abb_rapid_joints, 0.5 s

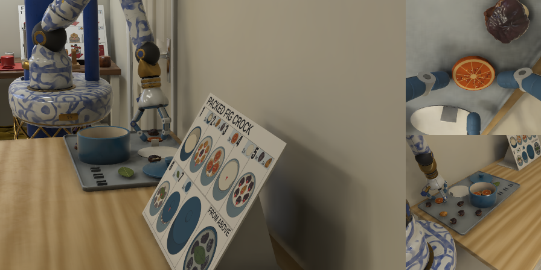R joints -52 36 -12 119 0 12 -32, 418 283 820, 25 7 -97, 24 96 13, 61, tips 0 -39 140, 33 19 140, -33 19 140. Torso joints 527. Base. Camera 2337 -142 1341, -93 27 -25, 28 96 1
MoveAbsJ [-51.7,36.2,-11.5,118.8,-0.3,12.4,-31.8], vmax, fine, tool0;
g_MoveTo 61.0;
Set_thumb [0.0,-38.6,140.1];
Set_index [33.3,19.3,139.9];
Set_middle [-33.2,19.5,140.4];
Set_torso [526.6];
Set_base [0.0,0.0,0.0];

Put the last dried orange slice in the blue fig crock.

MoveAbsJ [-51.5,37.2,-11.3,118.7,-0.2,11.5,-31.8], vmax, fine, tool0;
g_MoveTo 50.6;
Set_thumb [0.0,-33.3,133.7];
Set_index [28.2,16.3,133.8];
Set_middle [-29.2,16.5,134.4];
Set_base [-0.1,-0.1,0.0];
